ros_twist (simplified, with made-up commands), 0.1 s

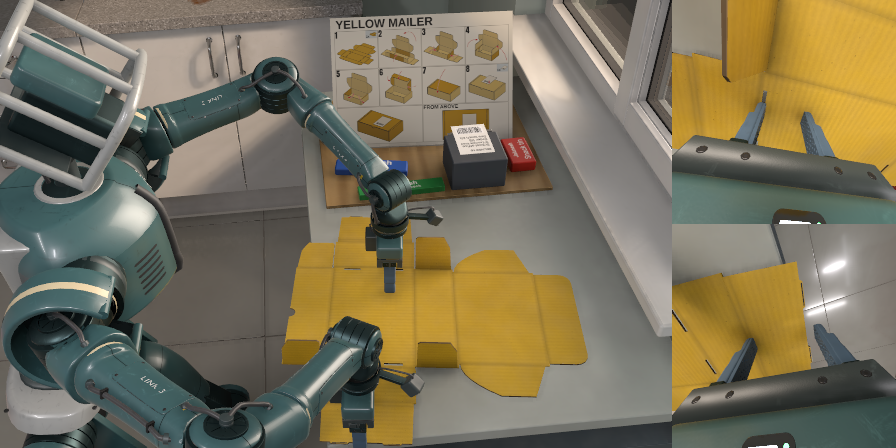R 432 -207 14, 1 5 -100, -13 -99 -5, 80. L 522 124 15, 0 0 -100, -13 -99 0, 50. Base. Camera 385 -947 1056, 3 77 -64, 100 -8 -5

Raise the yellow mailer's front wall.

right_twist: {linear: {x: 0.000, y: 0.000, z: 0.000}, angular: {x: 0.00, y: 0.00, z: 0.00}}
right_gripper: {position: 0.080}
left_twist: {linear: {x: 0.000, y: 0.000, z: 0.000}, angular: {x: 0.00, y: 0.00, z: 0.00}}
left_gripper: {position: 0.050}
cmd_vel: {linear: {x: 0.000, y: 0.000}, angular: {z: 0.00}}
